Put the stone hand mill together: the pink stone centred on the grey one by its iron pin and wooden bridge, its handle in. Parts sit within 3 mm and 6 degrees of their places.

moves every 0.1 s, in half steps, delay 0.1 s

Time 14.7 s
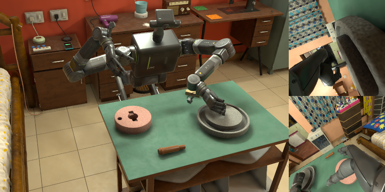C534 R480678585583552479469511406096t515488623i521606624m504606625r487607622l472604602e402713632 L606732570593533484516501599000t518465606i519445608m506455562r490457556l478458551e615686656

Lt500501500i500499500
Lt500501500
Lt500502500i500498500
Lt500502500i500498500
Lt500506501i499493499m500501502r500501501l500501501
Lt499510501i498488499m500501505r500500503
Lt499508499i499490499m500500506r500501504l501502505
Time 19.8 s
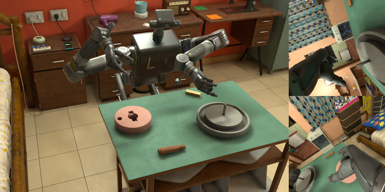C534 R480678584585549480468516407057t515497625i515595626m506544574r490540566l479539560e402714632 L588704573592535483518501598058t515504624i515406626m506456574r490460566l479461560e605672657

R486512488535520462500t500498500 L461496508507514509500t500499500i500503500
R486516488538522458500t500506501i500492501m500500499r500500499 L458498506510516511500t500497500e496496501
R486518488540524458500t500501500i499500500m500499500r500500501 L460500506510518513500t500494501i500507501m500500499r500500499l500500499e498494502
R484518488540524459500t500503500i500496500r500501500 L461500508510516513500t500499500i500500501m499500500r499500500l501500500e500500500
R484518490541524461500t500513501i501487500m500500497r500501498l500500498 L463502510510516511500t501500500i500498500e502502500
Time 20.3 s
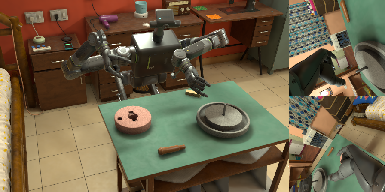C534 R477682580593526475464554424050t515501625i515589626m506544574r490540566l479539559e397713641 L577705574586544474531495595053t515500625i515408625m506456574r490460566l479461560e604671658

R486522488543526461500t501524500i502476499m500500497r500500497l501500497 L465504507510518511500r500500501
R486520488543526461500t500496499i500506500m500500501r500500501l500500501 L465500507508518511500m501500500
R486520490543526463500i499517499r500500502l500500502 L465504507508516513500m501500500
R487520492543526465500i499518499r500500502 L465504507508516513500
R489522492546528467500 L467504507510516511500
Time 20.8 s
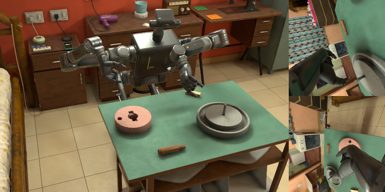C534 R473686576591506459476588459044t515506625i515587626m506543574r490540566l478539559e392708651 L567706575577554466545492589054t515500625i515406625m506456574r490460566l479461560e605672658

R489520492546528467500 L467502507510516511500
R488522490546528469500 L464502505508518511500
R489520492546528471500 L465504507508518513500
R491520491546530471500 L467506507508518513500
R491520491546530471500 L466506505508516511500
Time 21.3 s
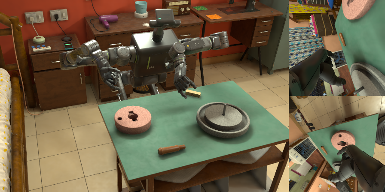C534 R469693572579502438499600502053t515500624i515593625m506543574r490540566l478539560e392707652 L557708576565565460559490580054t515500625i515406625m506456574r490460566l479461560e606674657

R493520491546530473500 L466506505508516511500
R493520491549530474500 L463506508510518511500
R492520489549530476500 L465508507510518511500e497510494
R492520489549532476500 L464508505508518511500
R493522491549532476500 L464508505508518513500
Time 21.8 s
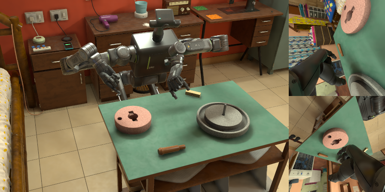C534 R466699568561516423528587540053t515500624i515593625m506543574r490540566l478539560e394712646 L547711577552574457572490569054t515500625i515406625m506456574r490460566l479461560e606677655

R495522491549532478500 L462510506508518513500
R496522488550532480500 L462510504508516511500
R496522488550532482500 L462512504508516511500
R496524488552534482500 L460512504508518513500
R499524490550534484500 L460512504506518513500
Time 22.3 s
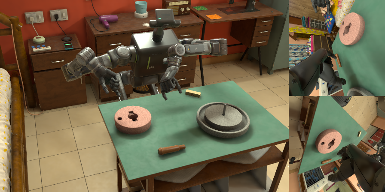C534 R463707565543542420557556560053t515500624i515593625m506543574r490540566l478539560e399717638 L536714577537582455582493556054t515500625i515406625m506456574r490460566l479461560e605682652

R500526490551534486500 L458514504506518511500
R500528488551534486500 L458518502508518511500
R502532488551534488500 L456520501508518513500e481526483
R504536489553534490500e519506477 L453524499506518513500
R511540492553534490500 L447528498506518511500
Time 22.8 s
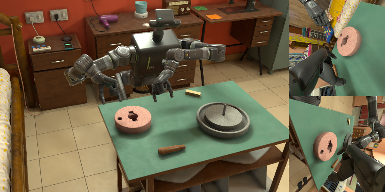C534 R462715562530569433579522558053t515500624i515593625m506543574r490540566l478539560e404720631 L526719577523587456590499544054t515500625i515406625m506456574r490460566l479461560e602689648

R515542494551534492500 L443532497506516511500
R524550498542528494500 L439538497505514509500
R531550503526518496500 L442542493503510508500e457518482
R532542509512508498500 L452536493e462502490
R524526511 L469524497e471500492
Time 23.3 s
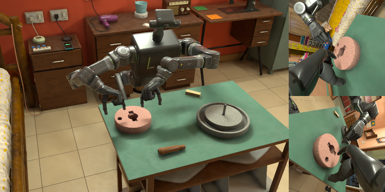C534 R467729561520590462593494536053t515500624i515593625m506543574r490540566l478539560e407723627 L509729575507591460595506530054t515500625i515406625m506456574r490460566l479461560e593696643

R515512508500500500500 L484510500
R507504505
hold
L502498502
hold
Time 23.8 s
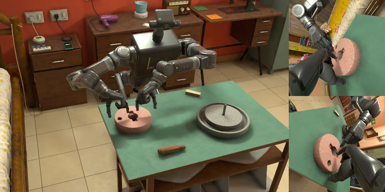C534 R470733562520591464593494535053t515500624i515593625m506543574r490540566l478539560e407724628 L504733574507591459595506530054t515500625i515406625m506456574r490460566l479461560e590696642

hold
hold
R503494504
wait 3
R507508505 L492508499
R513520508500502500500 L485520496
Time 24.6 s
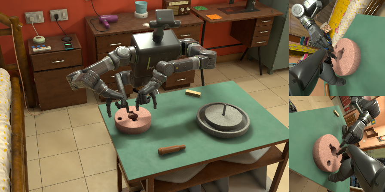C534 R470733563520591464593494535053t515500624i515593625m506543574r490540566l478539560e407724628 L504733574507591459595506530054t515500625i515406625m506456574r490460566l479461560e590696642

R513530506 L486530498
R509532505 L492530499500500500500
R505532503 L496532501
R503528504 L500530502
R500526502 L501528504
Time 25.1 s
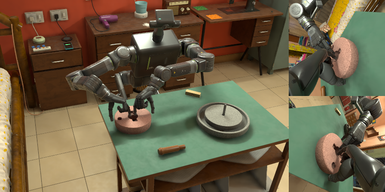C534 R472741563520591464594493534053t515500624i515593625m506543574r490540566l478539560e405726630 L501741573507591460595506530054t515500625i515406625m506456574r490460566l479461560e587700641

R501524504 L503524504
R500514502 L500514502
L500504502
R500498502 Li500501500
hold
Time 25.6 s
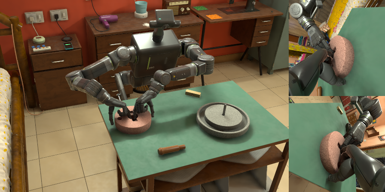C534 R472746563520591464594493534054t515500624i515594625m506543574r490540566l478539560e404727632 L501746573507591459595506530054t515500625i515406625m506456574r490460566l479461560e587703641

Rt500502500i501498501 Lt499499500i500503500
Rt500505500 Lt499496500i500505500
Li501500500
Rt500504500i500499500
Rt500504500i500499500 Lt500497499
Rt499504500i501500500 Lt500497499
Rt500504500i501500500 Lt500496500
Rt500504500 Lt500494500
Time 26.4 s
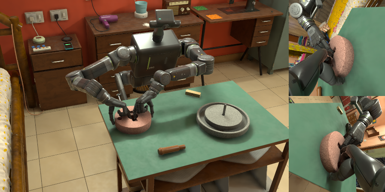C534 R472746563520591464594493534047t515507624i515595625m506543574r490540566l478539560e404727632 L501746573507591460595506530048t515494624i515407625m506456574r490460566l479461560e587703641

Ri500499500 Lt500499500i500502500
Rt500507500i500489501m500500499 Lt501482499i501519500m500500499r500500498l500500499
Rt502525497i502470500m500500497r500500497l501500498 Lt503464494i503537496m500500497r500500497l500500497
Rt503542490i504455494 Lt504451486i504547490r500500497
Rt504547486i505454491m500500497r500500497l501500497 Lt504451486i504542491m500500497r500500497l501500497
Rt504550483i505455489m500500497r500500497 Lt505448483i506545488m500500497r500500497
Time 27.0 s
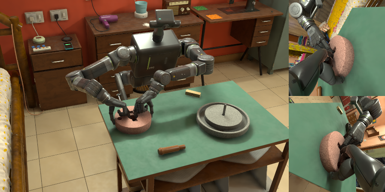C534 R472746563520591464594493534041t515510625i515587625m506543572r490540564l479539558e404727632 L501746573507591460595506530041t515491624i514415625m506456572r490460564l479461557e587703641

Rm500500497r500500497l501500498 Lm500500497r500500497l501500498
Rt504548485m500500497r500500497l500500498 L501498504t504450484m500500497r500500497l500500498
Rm500500497r500500497l500500498
L499498506m500500497r500499497l500500498
R501492504t504548484m501500497r500501497l500501498 L499494506e498496500
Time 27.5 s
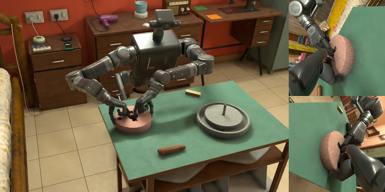C534 R472746563519591464594494534039t515511625i515588625m506543567r490540560l479540555e404726632 L502746573508591460595506531040t516490624i517413625m506456567r490460560l479461554e587703641

R501486504 L499486506m500500497l500499498
R501474504 L499476506
R501464504t503549484m500501498r499501499l500501498 L499466506m500499498r499499499
R503458504 L499460508
R503460506 L499462508t502450483r499499499l500499499
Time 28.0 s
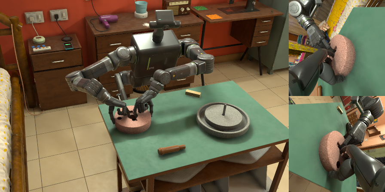C534 R472744563518592465594494534039t518511625i516587625m507544564r490541557l478541552e405726631 L502744573508592461595505531040t517490625i519414625m507456564r490459557l479460552e587701641

R501466508m500501499r500502499 L500468510
hold
R503484504 Lt501451484r500498499l500499500
hold
R503488504 L501488506
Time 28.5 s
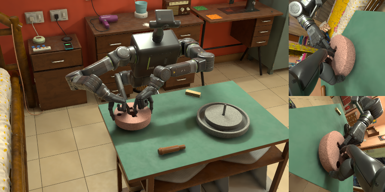C534 R472740563519591464594494534040t518511625i516587625m507545562r490543556l478541551e405725630 L501740573508591460595506531040t518490625i519414625m506455563r490458556l478458551e587699641

R503478506 L501478508
R505464505 L503466508
R507448505 L505448507500502502500
R509434505t500549484 L507436507
R511420504502498500500 L509422507502504502500t502450483e491468505
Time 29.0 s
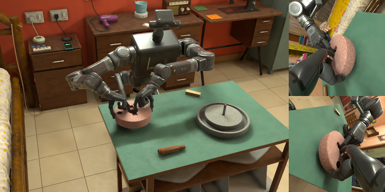C534 R473735563519591464594494534040t518511625i517587625m507545562r490543556l478541551e407724629 L502735573508591460595506531040t518490625i519414625m506455563r490457556l478458551e587697642

R515412504 L513414506e492452511
R525410504 L523410507e496450513
R539414506502500498500 L537414506500502502500
R564434507 L562434509
R586456507 L584456507
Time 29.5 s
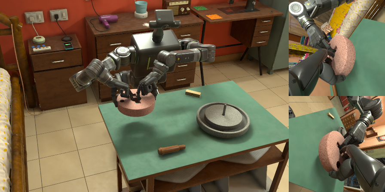C534 R477717563519592465594494534040t517511625i517587625m507545562r490543556l478541551e415719619 L507717573507592461595505531040t519490625i519414625m506455563r490457556l478458551e588686645

R600472507 L598474507
R602478507 L600480507
R600482509 L597484510
R599482509 L595484510
R599482509 L597484510e556518524
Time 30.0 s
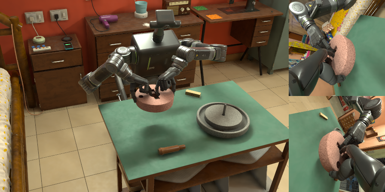C534 R502712564518592466594494534040t517511625i516587625m507545562r490543556l478541551e430717609 L531712573507592461595506531040t519490625i519414625m506455563r490457556l478458551e605688650

R600484507 L599484509e552516524
R600486507500498498500 L599486509e548518525
R600486507 L599488509e544516526
R599486509 L597488510e540516526
R599486509 L597488510e536518523
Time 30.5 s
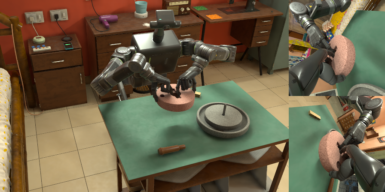C534 R527711564518592466594494534040t517511625i517587625m507545562r490543556l478541551e447714602 L557711574507592462595506531040t519490625i519414625m506455563r490457556l478458551e620692657

R599490509 L597490510e534518525
R598490507 L598490507e530516524
R598488507t500549484 L596488508e523512521
R596486508 L595486510e519510517
R597486510 L595488510e514508512
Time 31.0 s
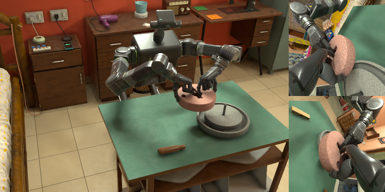C534 R551711565518592466594494534040t517511625i516587625m507545562r490543556l478541551e467710600 L580711575507592461595506531040t519490625i519414625m506455563r490457556l478458551e630696665

R597488510 L594490508t500451484e512508512
R596488508 L594488508e507504509
R594490508 L592490508e500502500
R584496507 L582496508e498502498
R566508508 L564506509e497504496
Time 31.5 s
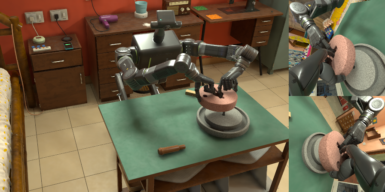C534 R580711566518592466594494534040t516511625i516587625m507545562r490543556l478541551e490704603 L609711575506592462595506531040t519490625i519414625m506455563r490457556l478458551e634698669

R537526506499498496500 L535526507e499520496
R513532504 L511532504e502524500
R497530505 L495530505e502520500
R493518505 L491518507e500516498
R495502507 L493502507e495510495
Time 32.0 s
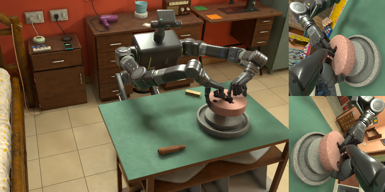C534 R590719566518592466594494534040t516511625i516587625m507545562r490543556l478541551e497707605 L620720576507592462595506531040t520490625i519414625m506455563r490457556l478458551e637702671

Le493504493
hold
hold
R493496505 L491496505502504500500
R489504506502498498500 L487502506
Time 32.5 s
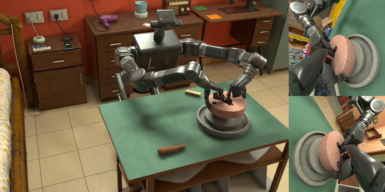C534 R590721566519592466594494534040t516511625i516587625m507545562r490543556l478541551e496708605 L620722576507592462595506531040t519490625i519414625m506455563r490457556l478458551e637703672

R489512506 L487512506
R493514505 L491514505
R497516505 L495516507
R497516505 L495516505e497510496
R495514505 L493512505e497508496
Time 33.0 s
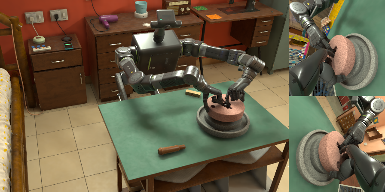C534 R589727566519592466594493534040t516511625i516587625m507545562r490543556l478541551e494712604 L619727576507592463595505531040t520490625i519414625m506455563r490457556l478458551e638706672

R495512505 L493510505e495512495
R497506505 L495506507e495510493
R497502507 L495502507t499450484e495506493
Le495502493
R497494507502498498500
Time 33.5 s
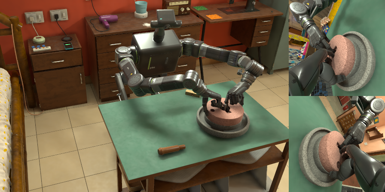C534 R589732566519592466594493534040t516511625i516587625m507545562r490543556l478541551e493716604 L618732576507592462595505531040t519490625i519414625m506455563r490457556l478458551e639708673

R497494505
Rt502547485
R498502502500500500500t501537491i503465495 L496502503500502500500t499462491i500536494
R501500504t500513499i501488500 L498500502t499486499i499512500
R501496504t500499500i500501500 L501498504500500500500t500501500i500499500
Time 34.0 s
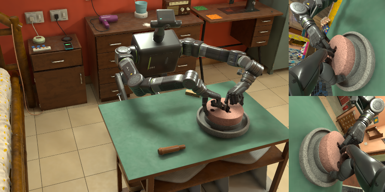C534 R589732566519592467594493534040t515511625i516587625m507545562r490543556l478541551e493716604 L618732576507592462595505531041t519490625i518414625m506455563r490457556l478458551e639709673

Ri500502500 L502498502i502499500
Rt500500499i500503500 Lt500501500i501498500
Rt500500499i500503500 Lt500501500i501499500
Rt500497500i500505500m500499502r500499501l500499501 L501498504t500505499i500496500m500500502r500501501l500501501
Rt500495500m500499506r500499502l501498503 Lt498505499i498496500m500501506r500501502l500500503
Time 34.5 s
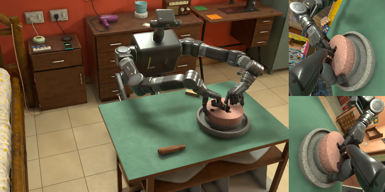C534 R589732566519592467594493534046t516506624i516590625m507545562r490543556l478541551e494716604 L618732576507592462595505531045t519493625i518410625m506455563r490457556l478458551e639709673

Rt499497500i499500500m500500507r500498506l500499504 Lt497502500i497497501m500500506r500502506l500501504
Rt499501500i499497500m500500506r500499504l500499503 Lt497499501i497499501m500500506r500501504l501502506
Ri500495500m499500505r500497504l501499505 Li498501501m500500505r500502506
Rt500503500i500496500m499499504r500498504 Lt499498500i498502500m500501504r500501505l501500502
Rm500499503l501500504 Li499503500r500501503l500500502
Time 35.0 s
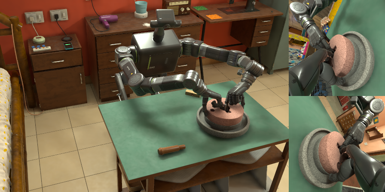C534 R590733567519592467594493534048t514504624i515590625m507544571r490541561l478539556e494716604 L619733576507592462595505531051t516496625i515404625m506456571r490459562l478460557e639709673

R494494501 L496494503i500503500m500500501r500500502
R492494501m500500501r500501501 L494494501i501503500m500500501
Rr500501501 Ll501501501
Rr500501501
Ri500498501 L496494503
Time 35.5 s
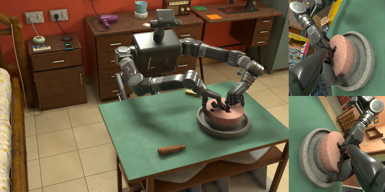C534 R589732566519592467594493534046t515506624i515589625m506543574r490540566l479539560e494716604 L619733576507592463595505531047t515495624i514408625m506457574r490460566l479461560e639709673

Ri500497501
Rt500497501i500501501 Lt500503500i501496500
hold
Rt500497500
Li499500500
Li500502500
Li500503500
R496492501i501498500 L496490503i500504500
R496480501 L496480503i500502500
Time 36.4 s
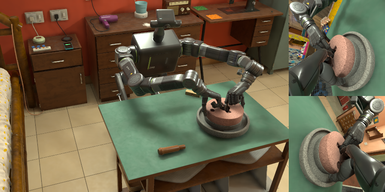C534 R589732566519592467594493534051t515502624i515592626m506543574r490540566l479539560e493716604 L618733576507592462595505531051t515497624i515407625m506457574r490460566l479461560e639709673

R496466503 L496466503
R499454504i500498499 L498454502
R492444501i500499499 L505444503
R479436497i499501500 L515436508
R464430491498500498500 L530430514498502500500e489460496
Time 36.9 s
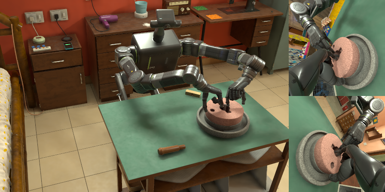C534 R588724566519592467594493534049t515502624i515589625m506543574r490540566l479539560e495711604 L619724576507592462595505531050t515497624i515409625m506457574r490460566l479461560e637705671

R448424488496500499500 L546424521
R441426487 L552426524496500499500
R446434488498500500500 L548434521496500499500
R456448488498500500500 L539448518
R469462493498500500500 L524462513500502500500
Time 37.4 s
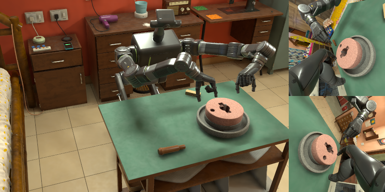C534 R577706563520591465594493534050t515502624i515591625m506543574r490540566l479539560e489701603 L630706581507591460595506530050t515497624i515409625m506457574r490460566l479461560e635695672

R481476497 L514476510
R490488500
hold
hold
hold
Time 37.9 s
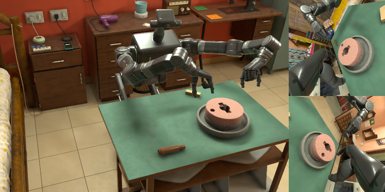C534 R573701561520591464594493534050t515502624i515591625m506543574r490540566l479539560e487698603 L635701583506591460595506529050t515497624i515409625m506457574r490460566l479461560e633691670

hold
hold
R498498502
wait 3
B500498500
B501491499
R496498503 B503481497
B504470495
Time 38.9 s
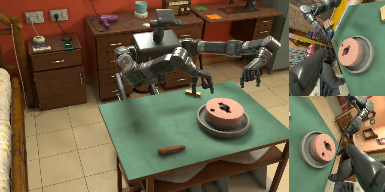C534 R571701561519591464594494534050t515502624i515591625m506543574r490540566l479539560e486698603 L633702582506591460595507529050t515497624i515409625m506457574r490460566l479461560e632691670

B505459494
B506450493
B508443492
L498498502 B508437491
B508434491
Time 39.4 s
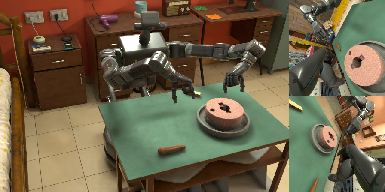C534 R544701548519591463595493532050t515502624i515591625m506543574r490540566l479539560e463698593 L607701567505591460596506526050t515497624i515409625m506457574r490460566l479461560e611691657

B508431490
B509432490
B509433490
B508436491
B507442491
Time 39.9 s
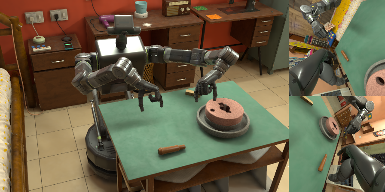C534 R506701530517591463596493528050t515502624i515591625m506543574r490540566l479539560e427698579 L569701547504591460597506523050t515497624i515409625m506457574r490460566l479461560e577691637

B507449492
L503498506498500500500 B506457494
B504467496
B503477497
L501496506 B502488498
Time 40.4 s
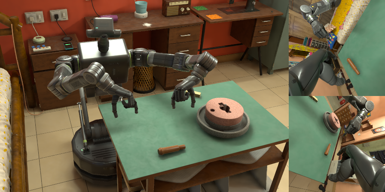C534 R482701520517591463596493526050t515502624i515591625m506543574r490540566l479539560e401698569 L545702535503591459598506521050t515497624i515409625m506457574r490460566l479461560e552691624

hold
hold
hold
hold
L494498501
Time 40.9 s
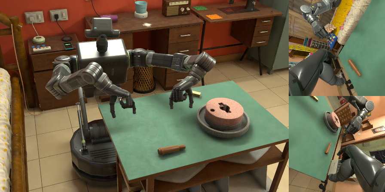C534 R480701519516591462596494526050t515502624i515591625m506543574r490540566l479539560e398698568 L543701534503591459598507521050t515497624i515409625m506457574r490460566l479461560e549691622

hold
hold
hold
L500498510502496500500t500504500i500497500
L503498522504490501500t500509500i500491500
L508498541511478504500t500513499i500487499
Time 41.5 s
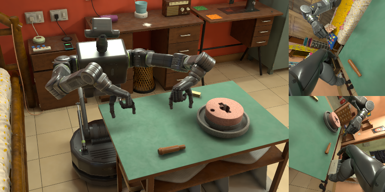C534 R479701519516591462596493526050t515502624i515591625m506543574r490540566l479539560e397698568 L543701534503591459597506521051t515498624i515408625m506457574r490460566l479461560e550691622

L515498560515468506500t500510498i500490498
L520500576519456507500t500506499
L525504587522446511500
L526506591522440515500e552514589
L528506593522438515500e544508588
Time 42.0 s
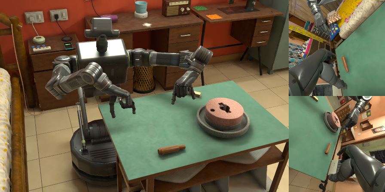C534 R479701519516591462596493526050t515502624i515591625m506543574r490540566l479539560e397698568 L548703551508596474585506552072t515512623i515394624m506457574r490460566l479461560e563696639

L526508589519440515500e535510586
L528510589517438518500e529516587
L528508591513436518500e524516591
L528512591511436519500e518520592
L527516587509438519500
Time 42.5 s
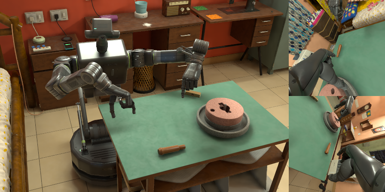C534 R479701519516591462596493526050t515502624i515591625m506543574r490540566l479539560e397698568 L555706575502600493543505590072t515512623i515394624m506457574r490460566l479461560e572699664

L527516587507438519500
L528518589503436520500
L528516589501436520500
L528520589497438521500
L528522591495438521500
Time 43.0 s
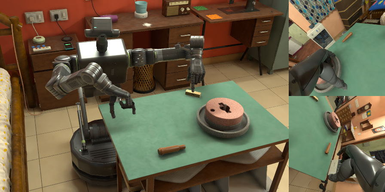C534 R479701519516591463596493526050t515502624i515591625m506543574r490540566l479539560e397698568 L562710595489599495492504600072t515512623i515394624m506457574r490460566l479461560e573707689

L526526589493438521500e473540599
L526528589491438522500e464546598
L525534587487440520500e452548598
L526540589483440521500e437552607
L524550589481442521500e425556602
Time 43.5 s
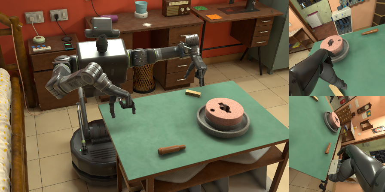C534 R479701519516591462596493526050t515502624i515591625m506543574r490540566l479539560e398698568 L569718620477594476435504576072t515512623i515394624m506457574r490460566l479461560e565718716

L523558586481444521500
L516566568484458515500
L512568551489472510500
L506554527495486505500e452528533
L502534512e478520513
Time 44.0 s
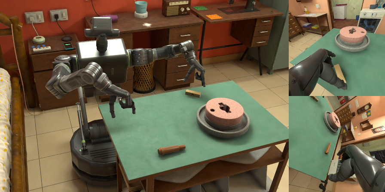C534 R479701519516591462596493526050t515502624i515591625m506543574r490540566l479539560e398698568 L575732637478585453410501543072t515512623i515394624m506457574r490460566l479461560e543731739

L498514502
hold
L498496502
hold
L498500500
